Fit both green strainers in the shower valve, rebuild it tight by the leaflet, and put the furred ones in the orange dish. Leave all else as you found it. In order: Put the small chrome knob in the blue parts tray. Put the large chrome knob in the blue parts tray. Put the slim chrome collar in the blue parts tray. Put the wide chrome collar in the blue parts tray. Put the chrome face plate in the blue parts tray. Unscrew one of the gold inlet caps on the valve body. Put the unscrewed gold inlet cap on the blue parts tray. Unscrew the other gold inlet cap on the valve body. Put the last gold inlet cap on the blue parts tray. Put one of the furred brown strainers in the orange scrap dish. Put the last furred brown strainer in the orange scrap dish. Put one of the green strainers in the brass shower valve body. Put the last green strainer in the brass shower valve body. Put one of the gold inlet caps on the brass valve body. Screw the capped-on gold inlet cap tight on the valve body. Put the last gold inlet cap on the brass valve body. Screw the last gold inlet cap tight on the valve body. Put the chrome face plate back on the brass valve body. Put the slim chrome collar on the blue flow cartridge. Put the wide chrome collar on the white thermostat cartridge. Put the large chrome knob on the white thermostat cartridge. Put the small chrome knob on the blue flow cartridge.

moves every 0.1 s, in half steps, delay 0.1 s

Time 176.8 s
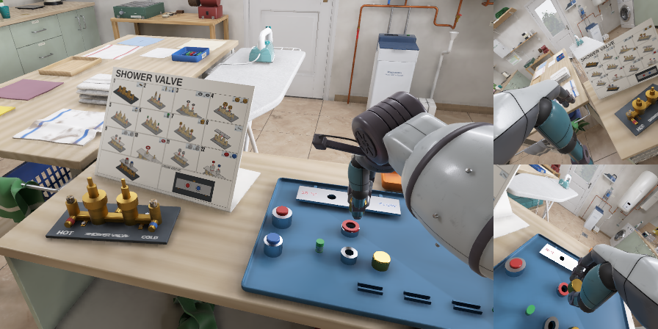C531 R559614400500600500532500595021t521537653i534579655m508578654e582567263 L358557413501600500478500403119t521514652i530370654m506370654e268566341

R550568492
R519568497t502529490i497485495m500486494
R502552499
R500530500
R499512498
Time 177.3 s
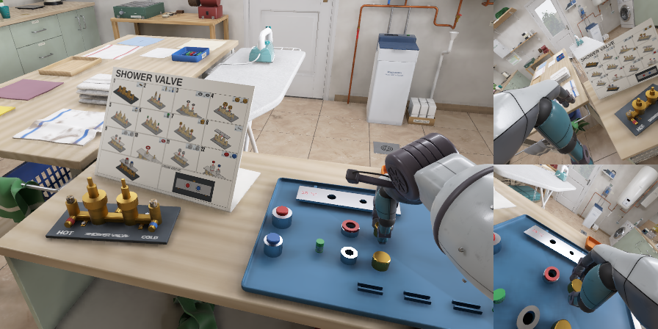C531 R568629400500600500532500595021t521537653i533579655m509578654e583571261 L358557413501600500478500403119t521514652i530370654m506370654e268566341

hold
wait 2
Rt501515496i499492498m500493497
R500496500t500499500i500499500m500499500
Ri500501500m500501500
hold
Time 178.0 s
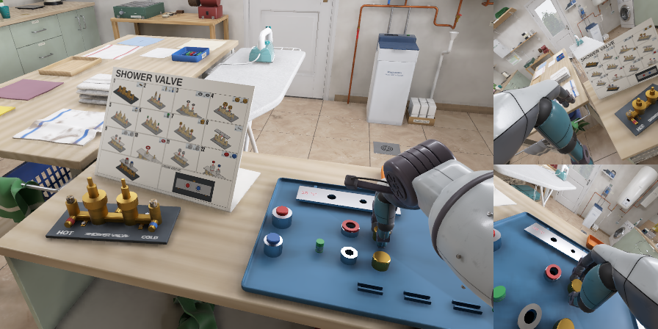C531 R568629399500600500532500595025t521534654i534580655m509579655e583571261 L358557413501600500478500403119t521514652i530370654m506370654e268566341

R500498500t500501500i500501500m500501500
Rt500500499i500501500m500501500
R500494500t500496500i499505500m500505500
R500488500t500494499i499507499m500507499
R498470501t500496500i500505500m500505500
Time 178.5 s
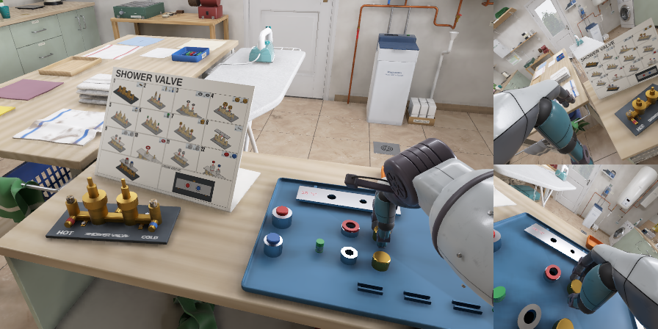C531 R568629399500600500532500595031t521532653i533584655m509583655e583571261 L358557413501600500478500403119t521514652i530370654m506370654e268566341

R494452502t500499500i501501500m500502500
R472438504
R443438508500498500500m500499500e497478518
R417454511499496498500i500499500e493476530
R399474513497494499500e490478537
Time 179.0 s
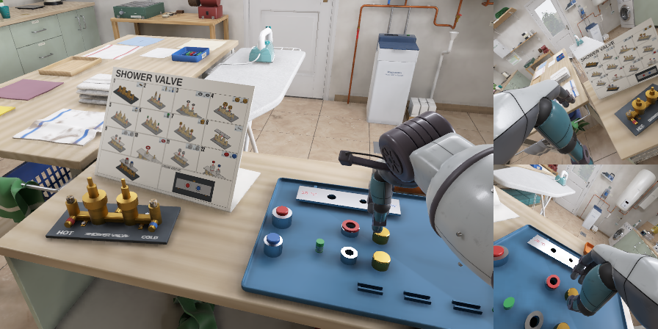C531 R560615400500600501531499595036t521530653i534586655m509586655e582567264 L358557413501600500478500403119t521514652i530370654m506370654e268566341

R394484513498494501500
R395486515500494500500
R394486513500494500500
R393484514500494500500e485480550
R393484514498494501500e482478554
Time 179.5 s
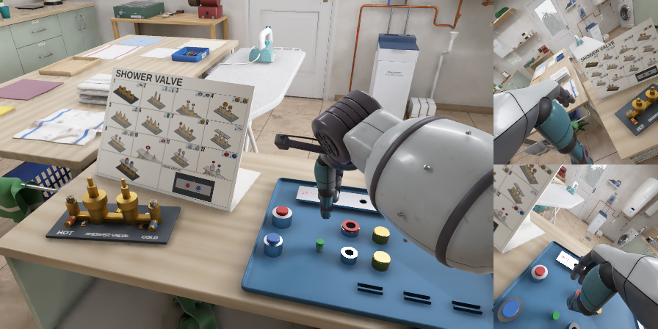C531 R532611403501600500526500597035t521530653i534586655m509586655e579563276 L358557413501600500478500403119t521514652i530370654m506370654e268566341

R393484514498494501500e481478555
R394486513500492500500e475480561
R395484515500492500500e476480558
R394484513500494500500e468476565
R393484511500494500500e465478568
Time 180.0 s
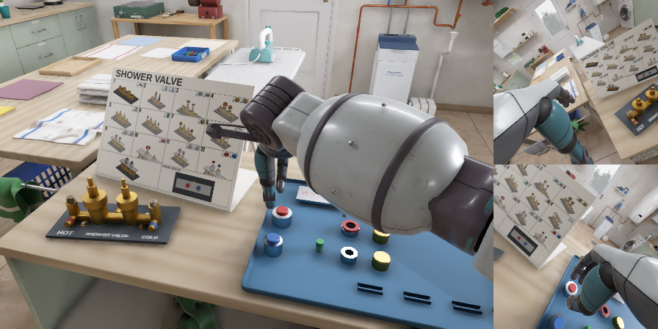C531 R504607406501600500520500598035t521530653i534586655m509586655e572557292 L358557413501600500478500403119t521514652i530370654m506370654e268566341

R393484511500494500500e464480566
R394484513499494503500e459478566
R394484513499494503500e457478566
R394484513500494500500e452480569
R394484513500492500500e446476568
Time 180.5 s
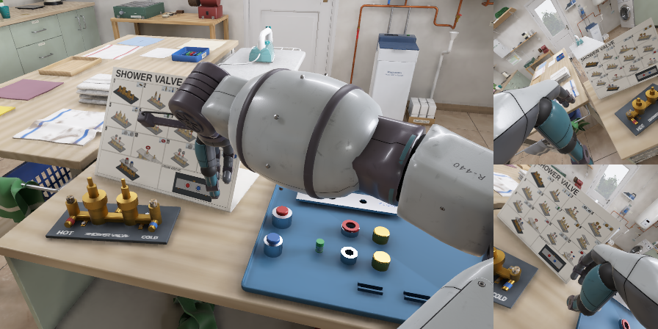C531 R477603409500600500515500599035t521530653i534586655m509586655e560552310 L358557413501600499478500403119t521514652i530370654m506370654e268566341

R394484513500492500500e446474563
R399486513500494500500e443480563
R408486512501496502500e446484556
R427490509501496502500e458488541
R449492506
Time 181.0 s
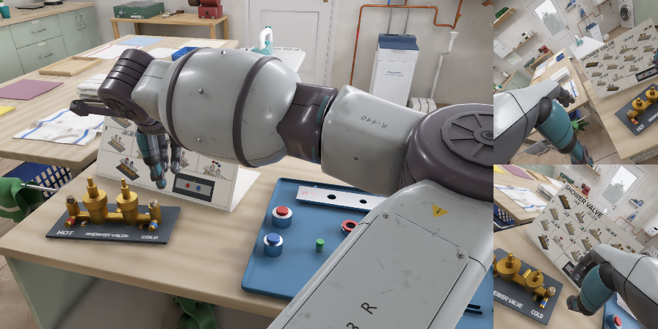C531 R451599412500600500510500600035t521530653i534586655m509586655e546546325 L358557413501600500478500403119t521514652i530370654m506370654e268566341

R473496503500498500500
hold
hold
hold
R500518500t500504500i500496500m500496500
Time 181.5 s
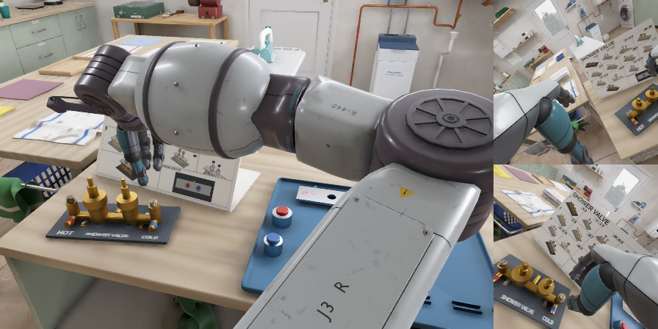C531 R446598412500600500509500600035t521530653i534586655m509586655e544546327 L358557413501600500478500403119t521514652i530370654m506370654e268566341

R500536500t500505500i500495500m500495500
R502556499t500505500i500495500m500495500
R502564499t500501500i500499500m500499500e505526504
R501564497t501507499i499496499m500496499e502526506
R499552498t500501500i500499500m500499500e503524505
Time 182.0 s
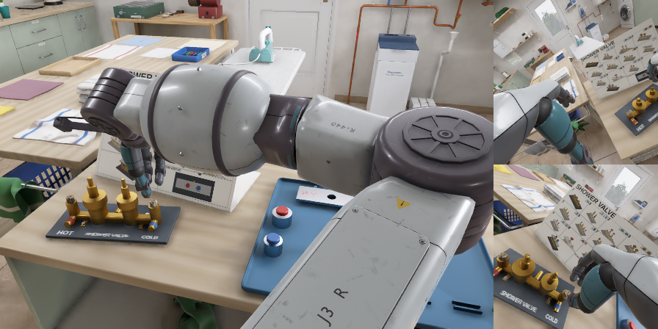C531 R446612412501600499509500600024t521536653i534580655m509580655e545552328 L358557413501600499478500403119t521514652i530370654m506370654e268566341

R500538500t500502500i500498500m500498500e502518503 Le502504503
R500526500t500507498i500496499m500496499
Rt500499500i500500501m501500500
R501500502i500501500m500501500
Rt500496501
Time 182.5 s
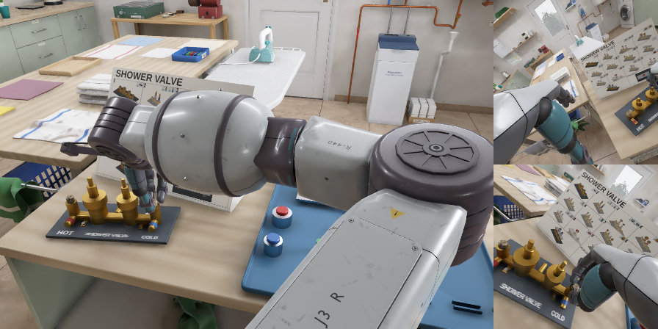C531 R446618412500600500509500600018t522540652i534578655m509577654e545555329 L358557413501600500478500403119t521514652i530370654m506370654e268566341

hold
Rt500501500i500498500m500499500
Rt500504500i500496500m500495500
hold
Rt500504500i500496500m500495500
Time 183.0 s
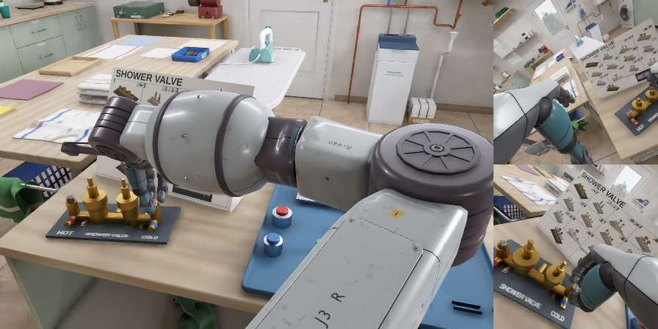C531 R446618412500600500509500600014t522540653i534575654m509574654e545555328 L358557413501600500478500403119t521514652i530370654m506370654e268566341

Rt500503500i500496500m500495500
Rt500503500i500496500m500499500
Rt500503500i500495500m500501499
Rt500499500i500498500
Rt500502499m500497499
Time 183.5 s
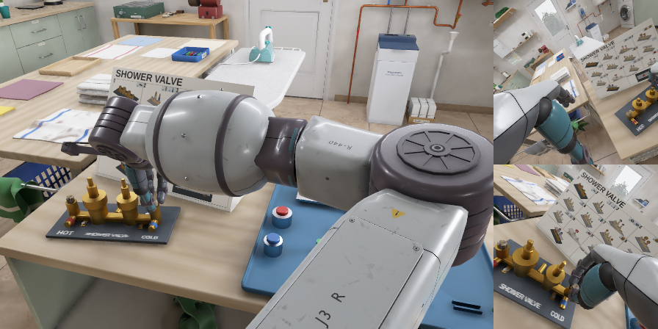C531 R446618412500600500509500600009t521543653i534571655m509574654e545555328 L358557413501600500478500403119t521514652i530370654m506370654e268566341

Rt501506498i499498499m500495499
R500498500t500505499i499499499
R499492498t500503499m500496499
R497482499
R497466499
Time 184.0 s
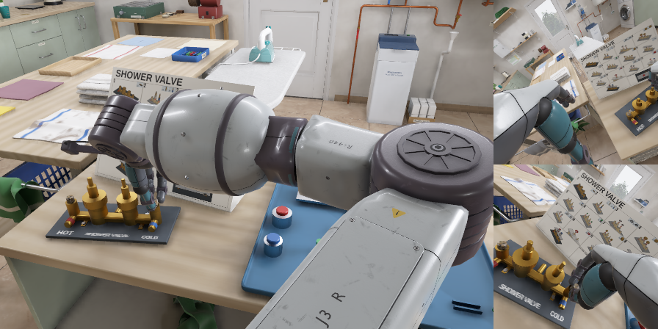C531 R446615412500600500509500600007t522544652i533571654m509572654e545554328 L358557413501600500478500403119t521514652i530370654m506370654e268566341

R500458500m500498499
R500470500
R500488500
hold
hold
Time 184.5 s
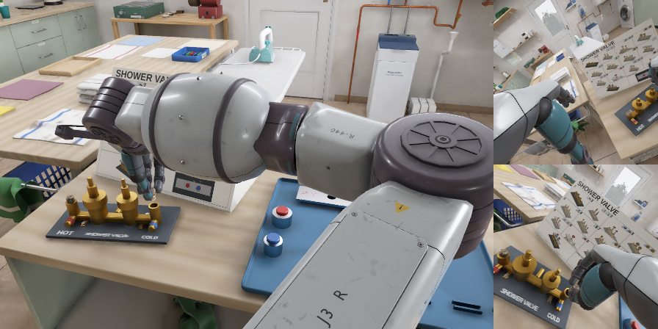C531 R446610412500600500509500600007t522544652i533571654m509572654e545552328 L358557413501600500478500403119t521514652i530370654m506370654e268566341

R518490503e510494489
R542480506500502500500e523488473
R573484510e538496459
R596500512500504500500e550512449
R608500516e551516446
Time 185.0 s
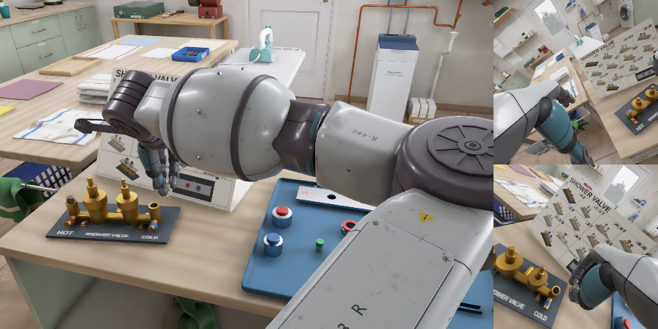C531 R459607414500600500510500599007t522544652i533571654m509572654e552551320 L358557413501600500478500403119t521514652i530370654m506370654e268566341

R610506515500504500500e550518444
R610502515500504500500e545514445
R608506514500504500500t500504499m500497499e540516448
R608504516500504500500t500505499e537516450
R608506516500504500500e530514457
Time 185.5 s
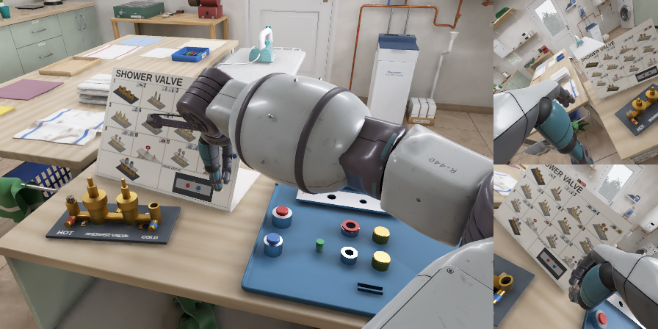C531 R490609419500600500514500599007t522544652i533571654m509572654e563556307 L358557413501600500478500403119t521514652i530370654m506370654e268566341

R608504521
R605504523502504499500m500496499
R604506526
R604504529500504500500e510506479
R605502530500504500500
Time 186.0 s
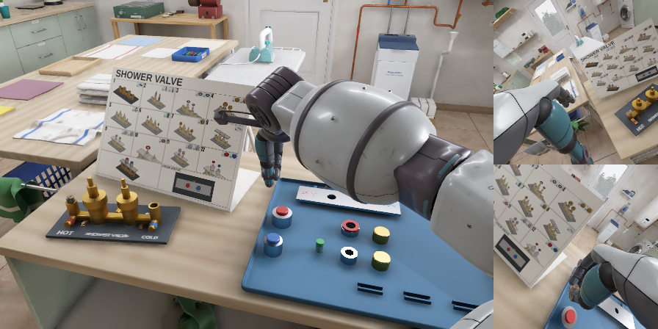C531 R515610426500600500516500599007t522544653i533571654m509572655e569560299 L358557413501600500478500403119t521514652i530370654m506370654e268566341

R603502531502504499500
R603506531502504499500
R604506533502504499500e501506502
R604504533502504499500e499504503
R603500534501504497500e495502510
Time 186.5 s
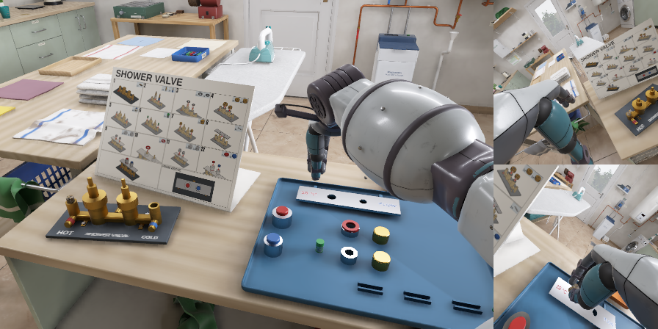C531 R545611435500600500520500598007t522544653i533571654m509572655e570562298 L358557413501600500478500403119t521514652i530370654m506370654e268566341

R601504532501504497500e494510516
R601504532502504499500e492506517
R605506530502504499500
R604502533502504499500
R603504531502504499500
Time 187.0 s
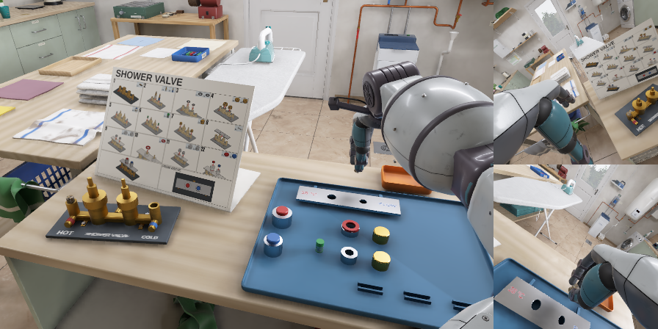C531 R572612444499600500523501597007t522544653i533571654m509572655e567564304 L358557413501600500478500403119t521514652i530370654m506370654e268566341

R601504532501504497500
R596504531501504497500e469506551
R585504529501504497500e464502551
R566500522
R546502516
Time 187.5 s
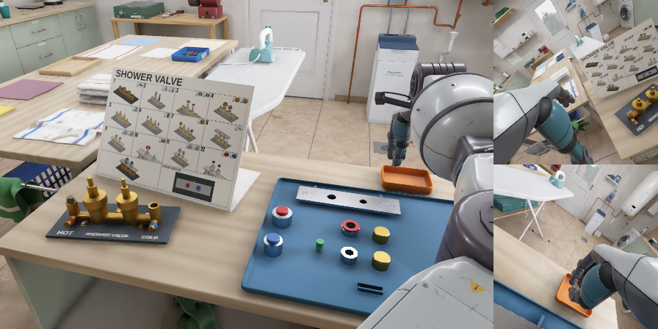C531 R593613451500600499525501597007t522544653i533571654m509572655e558566316 L358557413501600500478500403119t521514652i530370654m506370654e268566341

R523500509
R507500503
R500498500502502499500t499504499i500499500m499496498
Rt499503499m499497498
hold
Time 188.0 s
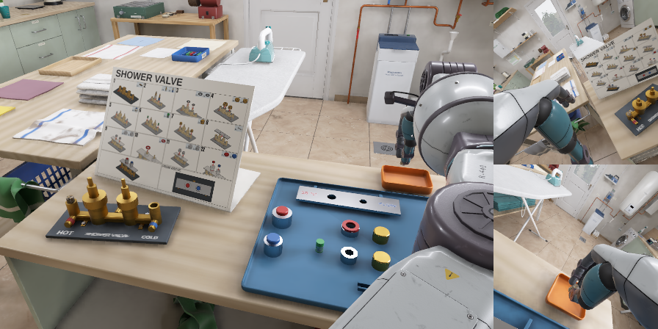C531 R596613452500600500526500596007t522544653i533571654m509571654e556567319 L358557413501600500478500403119t521514652i530370654m506370654e268566341

R499504503
R500522512m500498499
R500542522
R499562520
R498566511
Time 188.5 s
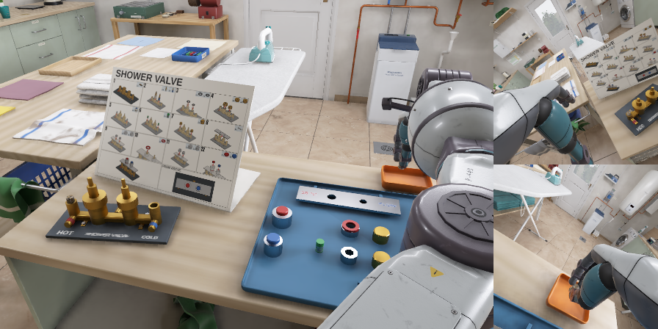C531 R595620456500600500526500597007t521544653i533571654m509572654e553571323 L358557413501600500478500403119t521514652i530370654m506370654e268566341

R501550502
R502528499
hold
hold
R498500501
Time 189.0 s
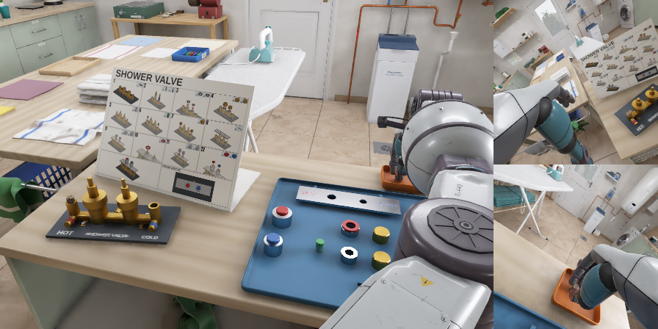C531 R596628456500600500526500596007t521544653i533571654m509572654e553575323 L358557413501600500478500403119t521514652i530370654m506370654e268566341

hold
Rt499502500
R502498499t500501500i500499500m500499500
R500496500t500499500i500501500m500501500
R500496500
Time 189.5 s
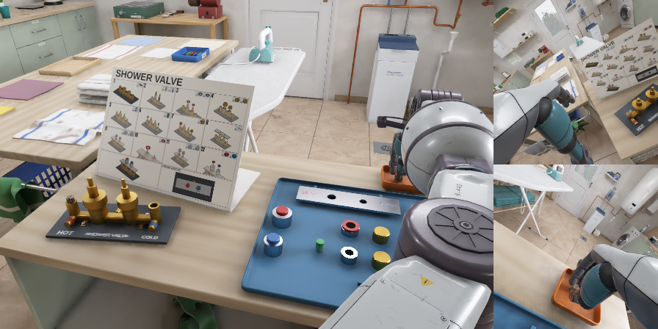C531 R596627456500600500526500596008t521543653i533571655m509572654e553575323 L358557413501600500478500403119t521514652i530370654m506370654e268566341

Ri500502500m500501500
R500498500t500499500i500502500m500501500
Rt500497500i500503500m500504500
R500496500t500495500i500506500m500506500
R500490500
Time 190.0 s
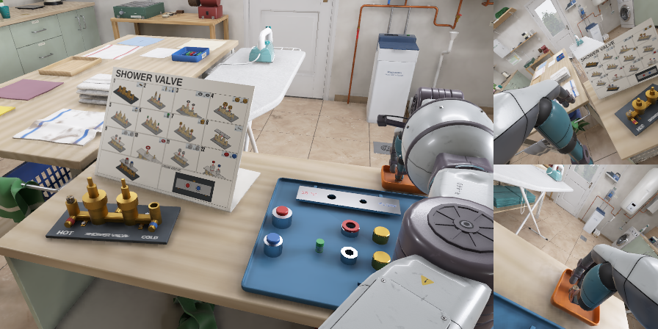C531 R596627456500600500526500596016t521540653i533575654m509576654e553574323 L358557413501600500478500403119t521514652i530370654m506370654e268566341

R500468500i500504500e498478504
R494448499
R467438490
R438446478
R415462467
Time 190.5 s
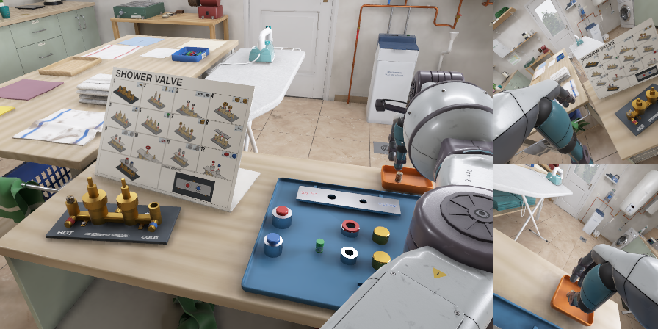C531 R589615454501600500526500596021t521537653i533579654m509579654e558568317 L358557413501600499478500403119t521514652i530370654m506370654e268566341

R400480462498498501500e543478434
R393490462e534476445
R391492463499496503500
R390492461499496503500
R393492462499496503500
